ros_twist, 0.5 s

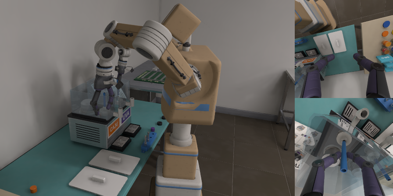R 431 -352 339, 20 4 -98, -26 96 -1, 10, tips 0 -14 146, 0 13 146. L 347 330 474, 8 -4 -100, 42 91 0, 48, tips 0 33 146, 0 -32 146. Base. Camera 106 1172 868, 7 -93 -37, -100 -9 3

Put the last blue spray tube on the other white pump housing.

right_twist: {linear: {x: 0.004, y: -0.001, z: -0.017}, angular: {x: 0.03, y: -0.02, z: 0.00}}
right_gripper: {position: 0.000}
right_thumb: {thumb_x: 0.000, thumb_y: 0.000, thumb_z: 0.000}
right_index: {index_x: 0.000, index_y: 0.000, index_z: 0.000}
left_twist: {linear: {x: 0.000, y: 0.000, z: 0.000}, angular: {x: 0.00, y: 0.00, z: 0.00}}
left_gripper: {position: 0.049}
left_thumb: {thumb_x: 0.000, thumb_y: 0.000, thumb_z: 0.000}
left_index: {index_x: 0.000, index_y: 0.000, index_z: 0.000}
cmd_vel: {linear: {x: 0.000, y: 0.000}, angular: {z: 0.000}}
